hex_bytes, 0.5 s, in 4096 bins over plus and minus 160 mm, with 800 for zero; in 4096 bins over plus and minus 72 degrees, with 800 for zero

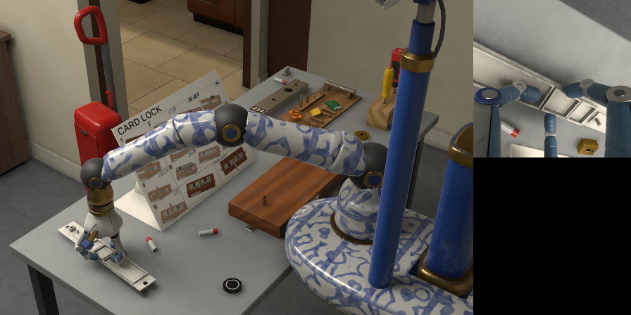R -317 1131 1225, -1 100 1, -73 -1 69, 42, tips 0 -26 132, 27 12 133, -28 13 133. Base. Camera 1151, 0 56 83, 100 0 0

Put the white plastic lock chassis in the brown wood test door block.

7FB7FA7B3800800800D00800800800800800800800800800800800800
